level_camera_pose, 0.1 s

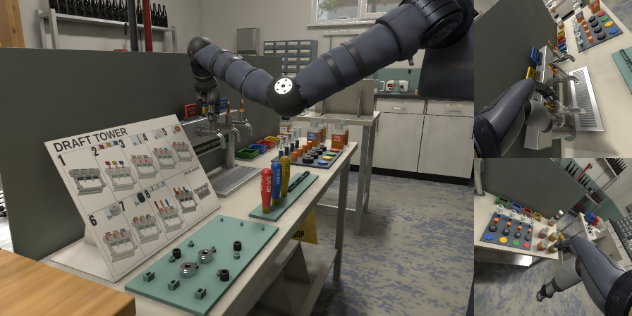R 632 7 1470, 0 100 0, -65 0 76, 96, tips 15 -12 123, 21 106 124, 4 106 125, -13 107 122, -28 104 102. L -76 166 1119, 0 100 -1, -8 -1 -100, 35, tips 15 -22 124, 24 -72 125, 6 -72 125, -10 -41 57, -22 -40 52. Base. Camera 1233, 0 26 97, 100 0 0
R658502617500600500435500576096t500500500i500500500m500500500r500500500l500500500 L481541530500600499492499400035t500500500i500500500m500500500r500500500l500500500 B500500500

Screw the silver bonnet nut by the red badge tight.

R658502618 L481541530500600500540500408038t500502500i500498500m500498500r500501506l501501502
